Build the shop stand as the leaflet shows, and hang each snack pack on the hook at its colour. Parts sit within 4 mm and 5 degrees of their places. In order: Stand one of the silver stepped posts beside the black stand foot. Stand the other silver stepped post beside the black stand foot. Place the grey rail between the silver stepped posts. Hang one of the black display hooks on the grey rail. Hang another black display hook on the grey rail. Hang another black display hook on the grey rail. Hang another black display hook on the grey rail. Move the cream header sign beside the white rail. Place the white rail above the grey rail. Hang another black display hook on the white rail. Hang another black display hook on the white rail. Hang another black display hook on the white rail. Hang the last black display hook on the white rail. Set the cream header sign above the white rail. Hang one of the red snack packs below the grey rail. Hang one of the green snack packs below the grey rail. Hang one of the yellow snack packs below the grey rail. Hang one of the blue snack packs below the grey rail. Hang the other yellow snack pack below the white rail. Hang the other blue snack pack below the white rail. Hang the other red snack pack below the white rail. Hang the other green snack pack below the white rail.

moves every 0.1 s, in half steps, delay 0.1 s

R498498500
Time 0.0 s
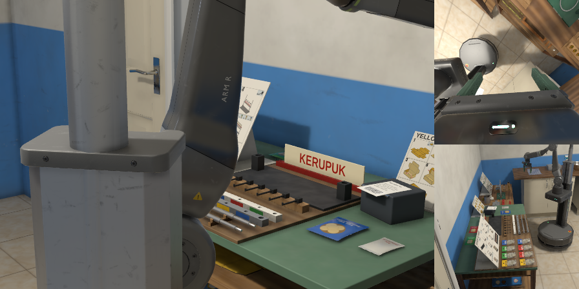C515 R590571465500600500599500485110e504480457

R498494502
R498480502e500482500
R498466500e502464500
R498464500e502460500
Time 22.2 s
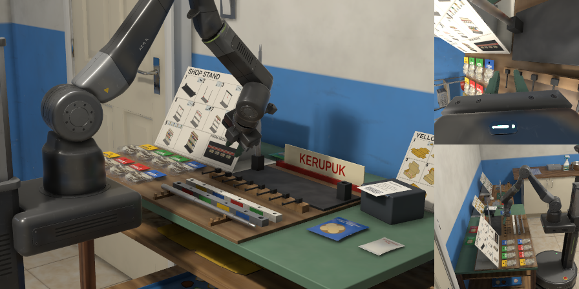C515 R506624708479573566555564446030e477497656

R471504474490522527500
R471504474490522527500
R471504474490522527500
R472504472488522527500
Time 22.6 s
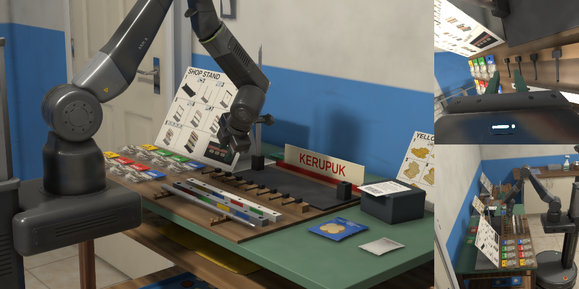C515 R501625703476573564533568435030e477497655

R472504472488522527500
R471504474488522527500
R471506474488522527500
R472506472488522527500
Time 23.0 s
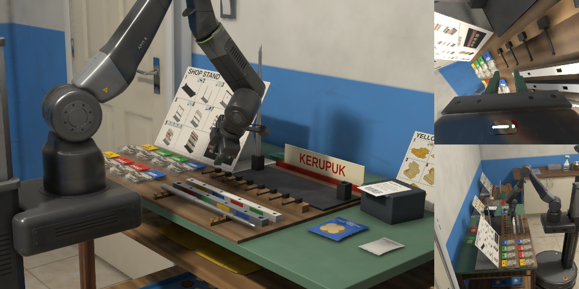C515 R494626696471573562504566425030e477496652

R472506472488522527500
R474508472486522526500
R474508472486522526500
R474508472486522526500
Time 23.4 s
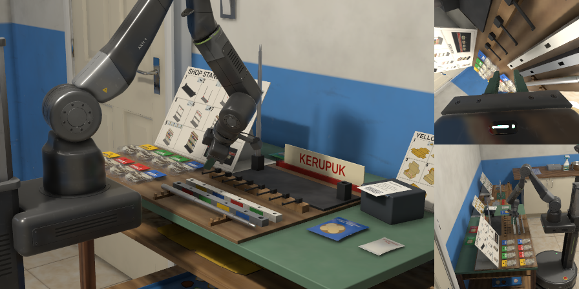C515 R490628691467572561481558421030e478496651

R474508472487522524500
R474508470485522524500
R474506470485522524500
R474508472485522524500
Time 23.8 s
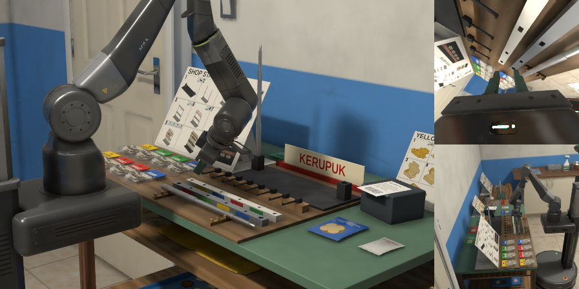C515 R484630684464572559457543421030e479497649

R474508472484522526500
R474508472484522526500
R474508472485522524500
R474508472483520522500
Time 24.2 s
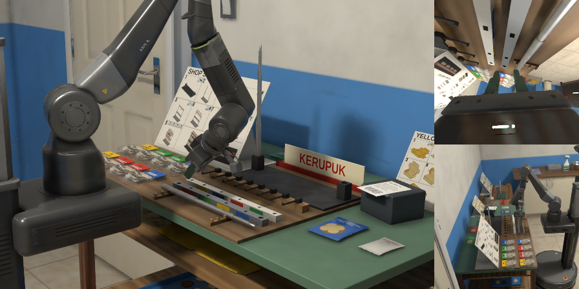C515 R479632678459572557437523426030e481498647

R475510474485520522500
R479514479487516518500
R486518484490512513500
R491518493
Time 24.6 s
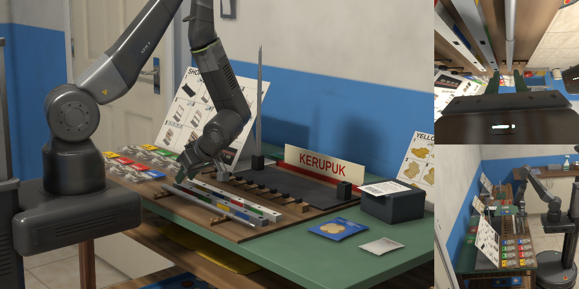C515 R474634673456571555424504435030e484500646

R494514497500502502500
R498506500
hold
hold
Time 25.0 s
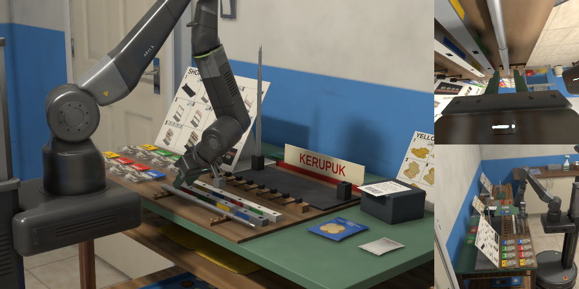C515 R473637672455571555422500437030e487503646

hold
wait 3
R498508498
R498516498
R498530500
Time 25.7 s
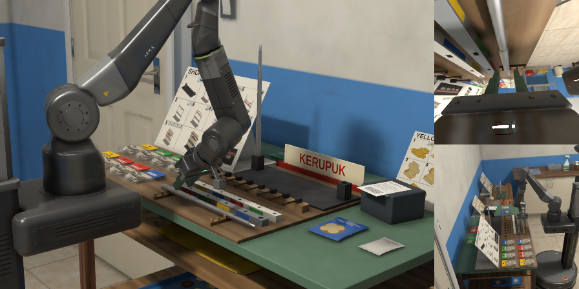C515 R473639672455571555422500437030e488503646

R498538500
R498532500
R498520500
hold
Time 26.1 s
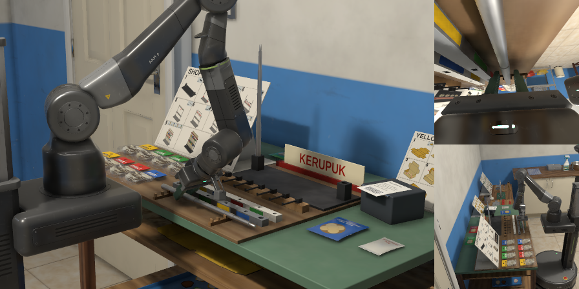C515 R473646672455571555422500437030e494511647

hold
R498500500498500500470
hold
hold
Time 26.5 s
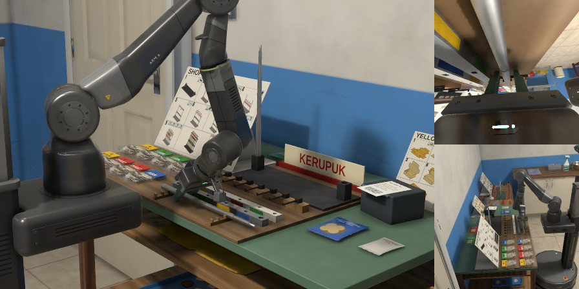C515 R473646672455571555422500437030e494511648

hold
hold
hold
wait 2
R498490500
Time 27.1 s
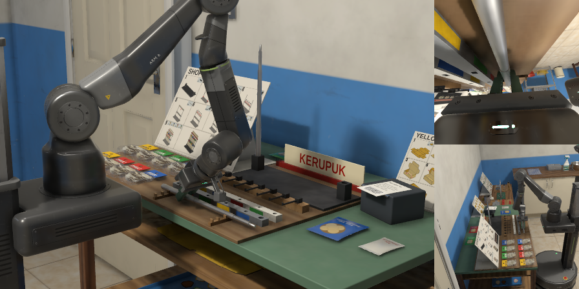C515 R473647672455571554422500437015e494511648

R498480500
R504468499503498496500
R512460500503496492500
R526460500504494484500
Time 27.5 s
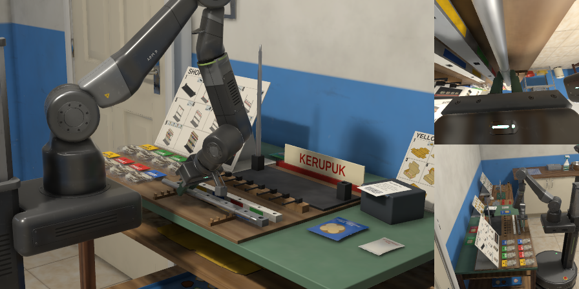C515 R474642672456571555423502436015e491507647

R538466499507490477500
R551470499508488473500
R557474500508488469500
R558474502509486467500
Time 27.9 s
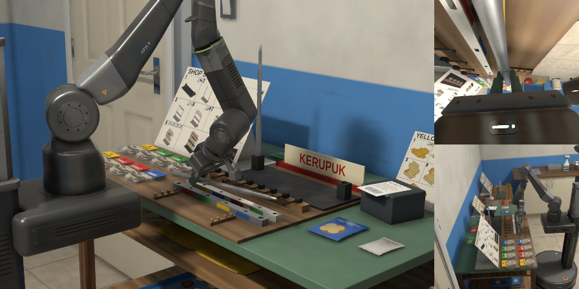C515 R484634672465575556430518431015e484499644

R557474500508486469500
R557474500506486469500
R557474500507486467500
R557472500505486466500
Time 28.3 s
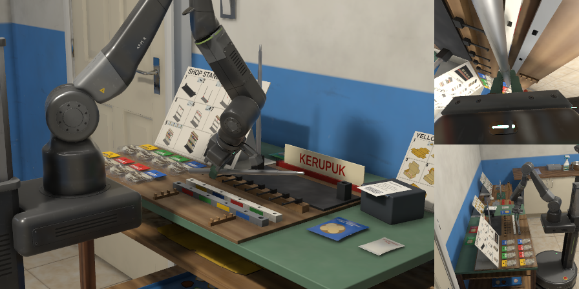C515 R497629672477579557445538426015e479495641

R557474500504486468500
R557474500502486468500
R559474500502486468500
R557472500500484468500
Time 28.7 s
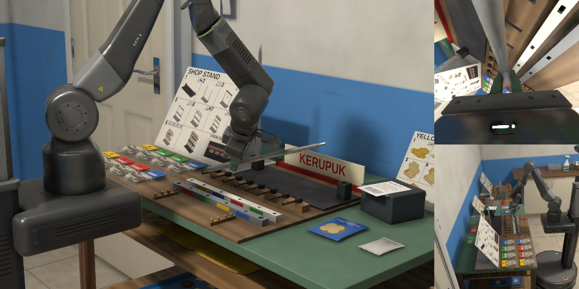C515 R510624672490581558465551422015e476491638

R557472498499484465500
R557472500498484467500
R559474500498486467500
R559478498496486467500
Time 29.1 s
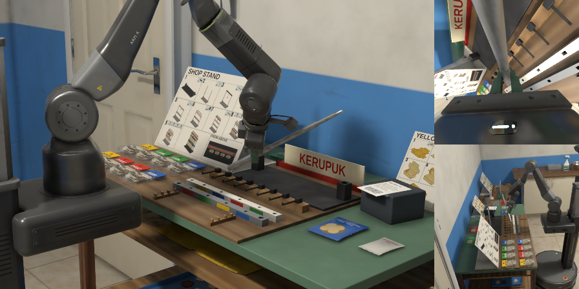C515 R523618672503582557488557418015e473489637

R559480498494486467500
R561484498494484469500
R563486499494484469500
R563488499493484467500
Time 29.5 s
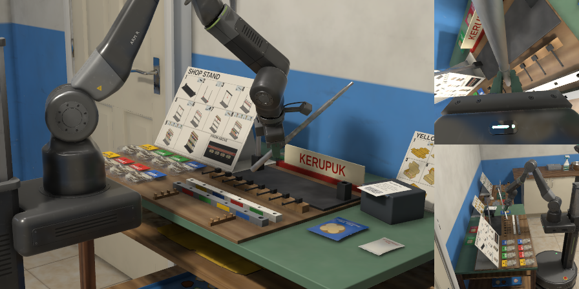C515 R537615671516582555511554416015e473489637

R561486498493486467500
R561486498492486469500
R563486499490486468500
R561486498488486468500
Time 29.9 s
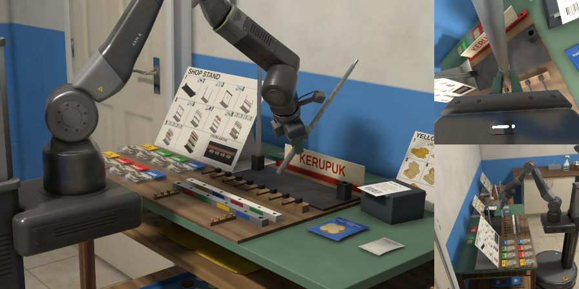C515 R551612671529580553533543416015e475491637

R561486498486486470500
R561486498486486470500
R561486498486486470500
R561484498484486470500
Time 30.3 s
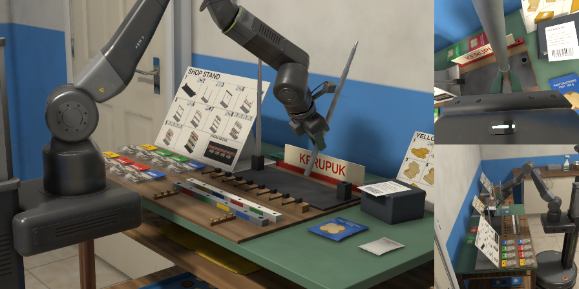C515 R567609671543576548552522418015e479494639

R561486498484486472500
R555490499487490474500
R544498500491492479500
R530508504494494487500
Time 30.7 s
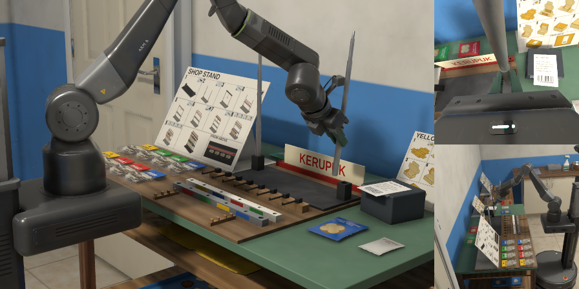C515 R579608671552572545561505421015e482497640

R518512504497496494500
R507512505
R502508502500500498500
hold
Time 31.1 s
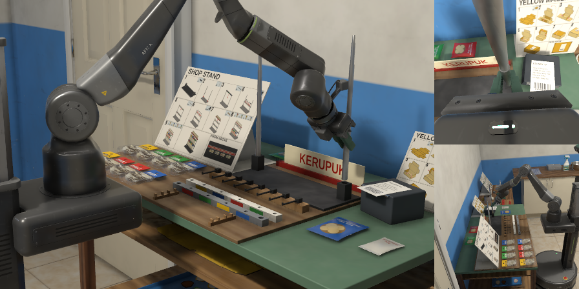C515 R583611672554571545563500423015e486500640

hold
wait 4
R496496501
hold
hold
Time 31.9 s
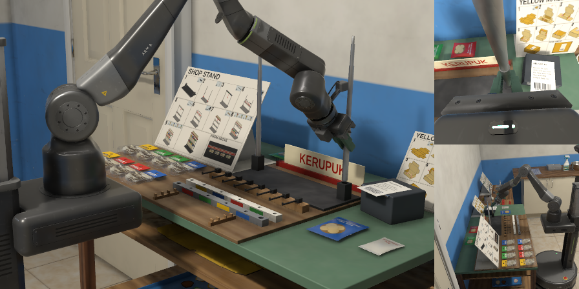C515 R583611672555571545563500423015e486501640

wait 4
R498500502
R500502502
R498508500
R498512500
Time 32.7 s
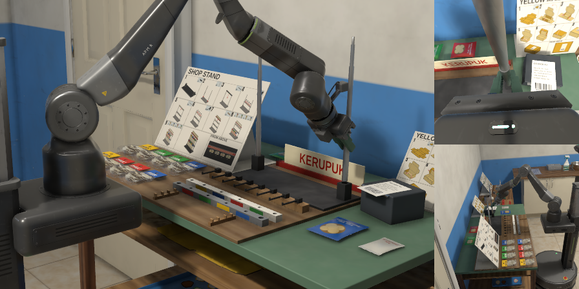C515 R583612672555571545563500423015e487501641

R498512500
R498510500
R496504499
hold
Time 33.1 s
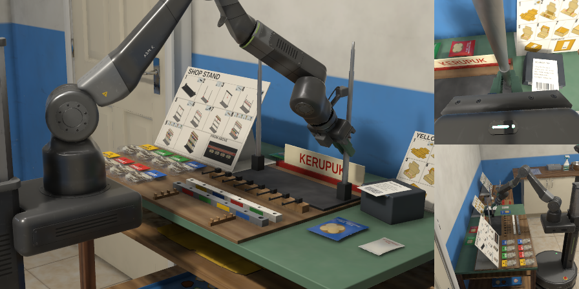C515 R583615672555571545563500423015e488503641

hold
hold
R498506500
R498514500
R498526500
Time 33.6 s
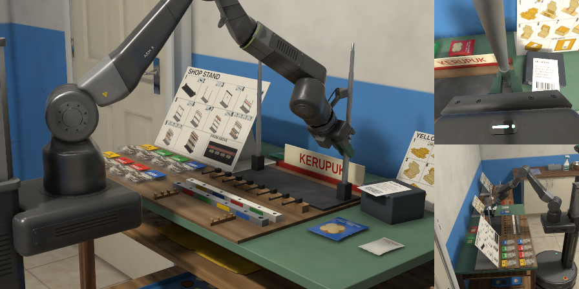C515 R583617672555571545563500423015e489504641

R496532499
R498530500
R498522500
R496514499
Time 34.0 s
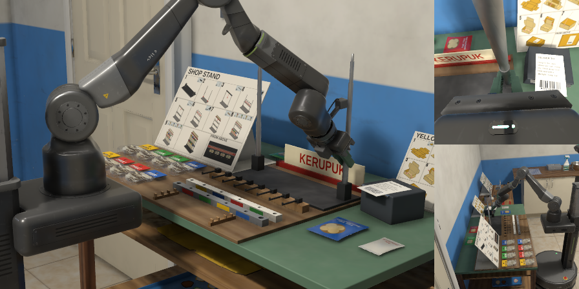C515 R583624672554571545563500423015e493507641

R496506499498500500510
R498502500498500500508
hold
hold
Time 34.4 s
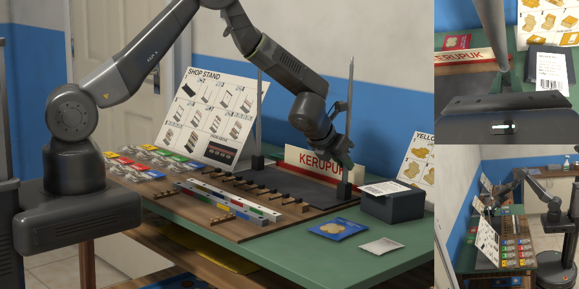C515 R583624672555571545563500423016e493508641

hold
hold
hold
hold
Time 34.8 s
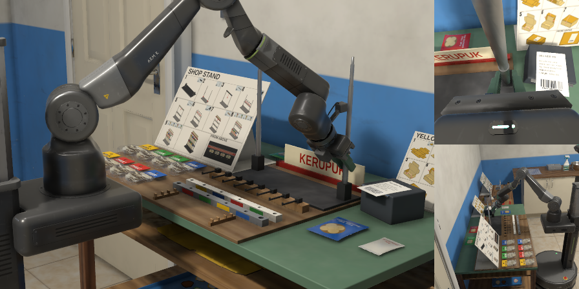C515 R583625672555571544563500423023e493508641

R490494497
R483488490500500500511
R472482482
R463478477502502502500
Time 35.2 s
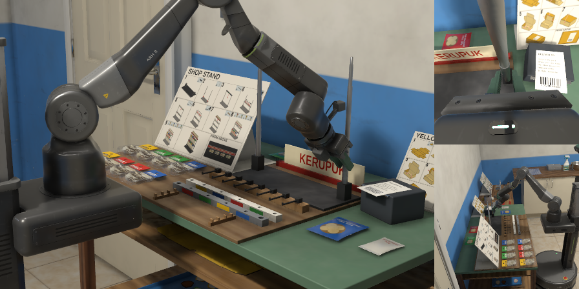C515 R580623670555571544563500423023e491505640

R455482476503508506500
R450490481502512512500
R447500489503518519500
R444506494505522523500
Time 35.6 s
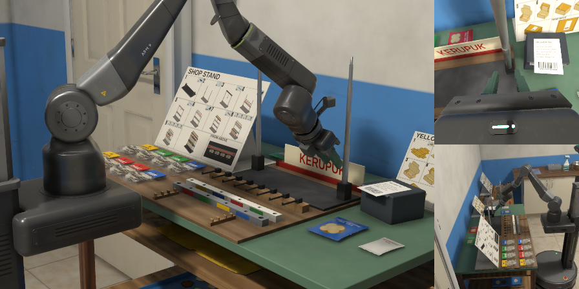C515 R570621665552575541556507417034e485499639

R444508496505524523500
R444510498505524523500
R444510498505524523500
R444510498505526523500
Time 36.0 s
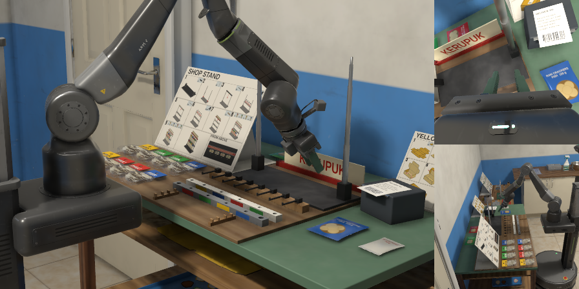C515 R559623665546581536540518410034e482497641

R444510496503528523500
R444510496501528522500
R442510496501528522500
R442512498503528523500
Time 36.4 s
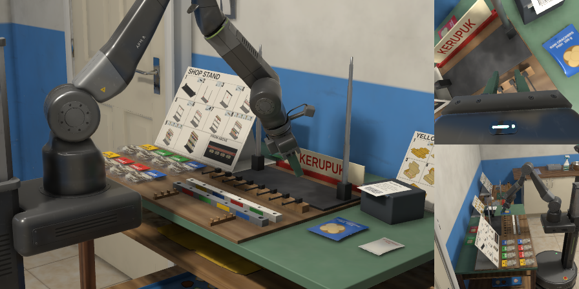C515 R547625664538588529517525405034e477494644

R444510498501528520500
R444510496499528520500
R442510496499530520500
R442510496500530518500
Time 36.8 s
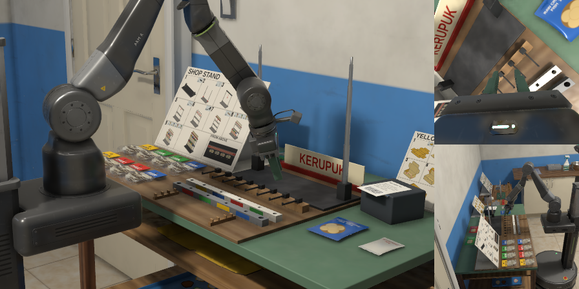C515 R535628663529593522492526404034e473492648

R444510496498530518500
R444508496498532518500
R442508498498532518500
R442508496498530516500
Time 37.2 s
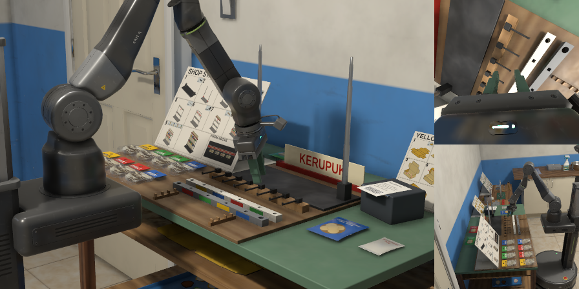C515 R521631663519597514463521409034e469490652

R444510496496530516500
R444510496494532515500
R442510496494532515500
R444508496494532515500
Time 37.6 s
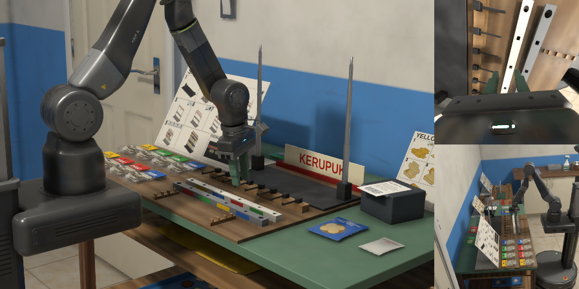C515 R509633662511599507441512420034e466490655

R446510497494530513500
R448512497494528511500
R458516496494522511500
R470518498497516508500
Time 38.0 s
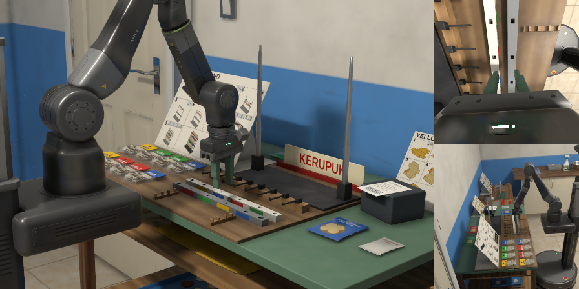C515 R499635661503600501426503433034e465490658

R484516500497508504500
R494512499
hold
R498502498
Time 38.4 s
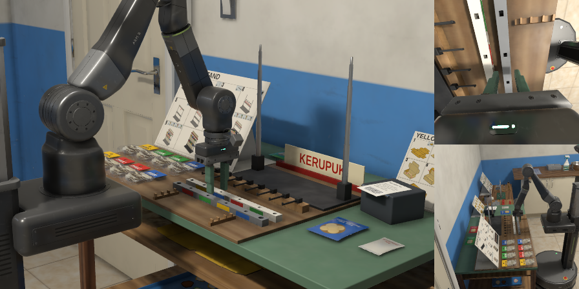C515 R497639661500600499423500437034e467492661

hold
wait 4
R500498498
hold
hold
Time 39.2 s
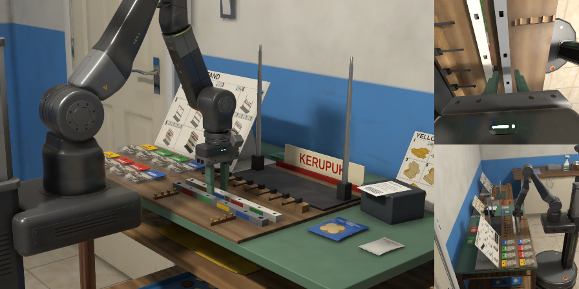C515 R497639661500600499423500437034e467492661

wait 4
R498508500
R498518500
R498530500
R498538498
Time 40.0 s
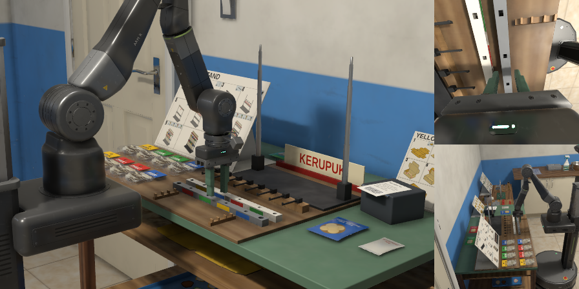C515 R497641661500600499423500437034e469494662

R498530498
R498518500
hold
hold
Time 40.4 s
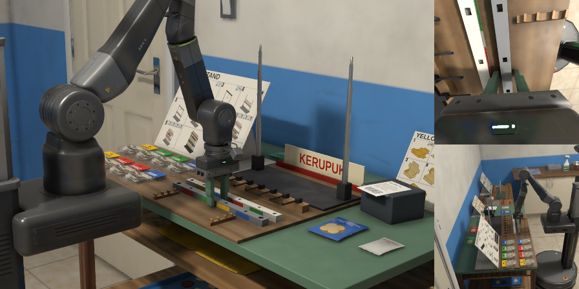C515 R497648661500600499423500437034e474499665

hold
R498500498502500500466
hold
hold
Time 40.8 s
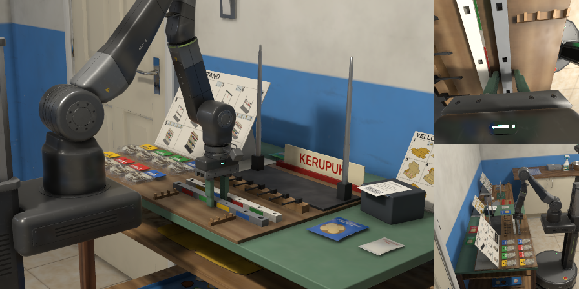C515 R497648661500600500423500437031e474499665

R498498500
hold
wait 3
R498490500
R500478500
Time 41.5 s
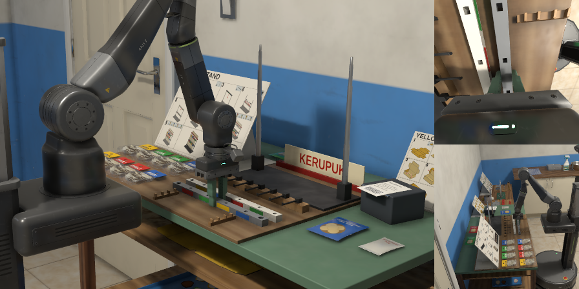C515 R497648661500600500423500437021e473499665

R504462503
R509446507
R520428515
R531418522
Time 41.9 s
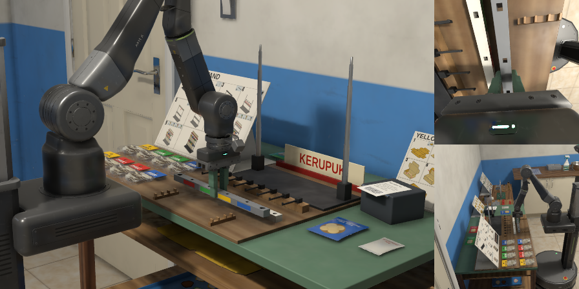C515 R498640662500600500423500437021e468494661

R538412530
R544410532
R546410533
R546410533
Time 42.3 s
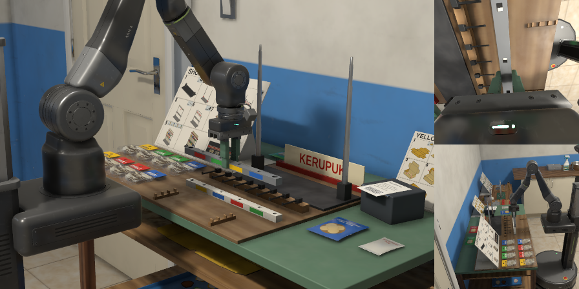C515 R508619669500600500423500437021e456483653

R544408534
R544408534
R544408532
R546410533
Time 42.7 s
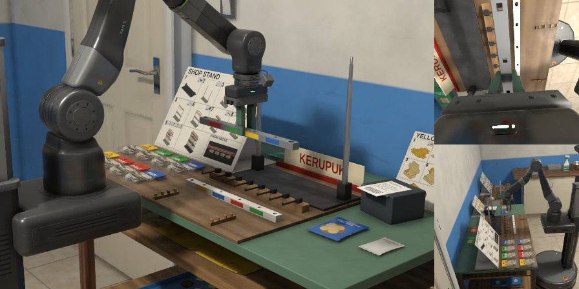C515 R516601676500600500423500437021e452481650

R546410533
R544410532
R544408534
R544408534
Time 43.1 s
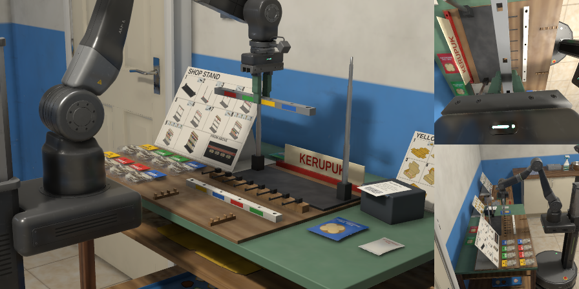C515 R528579684500600500423500437021e452481650

R544410532
R544412532
R546414533
R548420535
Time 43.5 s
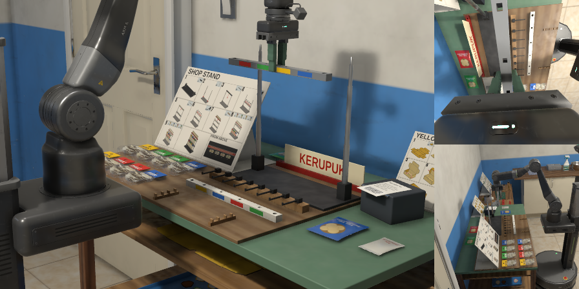C515 R537561691500600500423500437021e455483652

R553438540
R557460542
R551486537
R539504528
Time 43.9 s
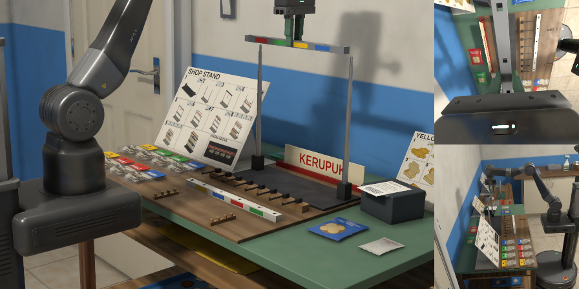C515 R549547699500600500423500437021e465491660

R518508513
R506506503
hold
hold
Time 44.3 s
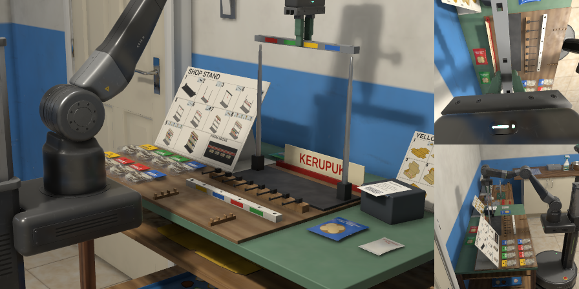C515 R555549703500600500423500437021e471496664

R498500500
hold
hold
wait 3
R496500497
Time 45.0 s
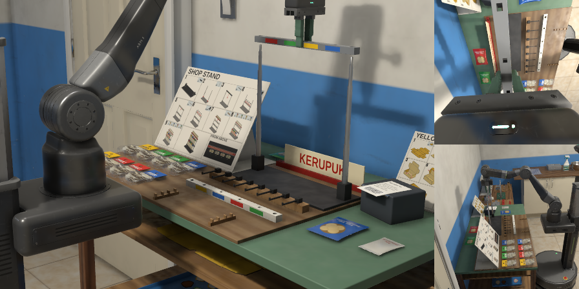C515 R555549703500600500423500437021e471496664

R496504497
R496518497498500502500
R496530497497500504500
R498538498497500504500
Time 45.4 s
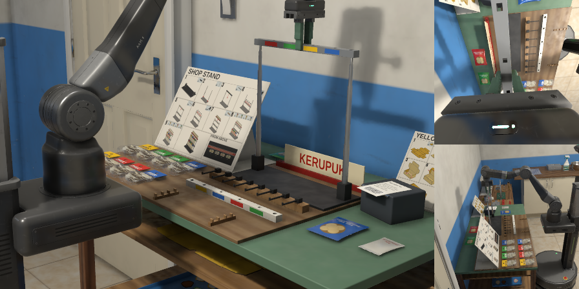C515 R554553703499600499423498437021e471497664

R498538498495500503500
R498536498495500505500
R498534500495500507500
R498534500495500505500
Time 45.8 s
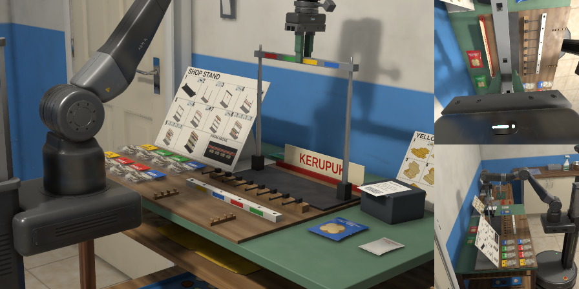C515 R554561703495600496423494437021e473499665

R500534500497500504500
R498528500
R498522500
R498512500498500500500
